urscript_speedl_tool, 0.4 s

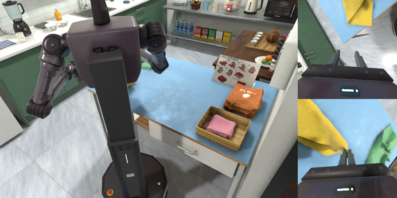R -189 857 1427, 0 94 33, 2 -33 94, 4. L -498 758 1176, -9 82 56, 14 57 -81, 47. Base. Camera 1739, -4 63 77, 100 6 0

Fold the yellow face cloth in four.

speedl(in_tool([-0.001, 0.002, 0.003, 0.18, -0.03, 0.06]), a=5) # right
rq_move(251) # right
speedl(in_tool([0.108, -0.024, 0.031, -0.26, -0.10, -0.33]), a=5) # left
rq_move(146) # left
set_base([0.000, 0.000, 0.000])
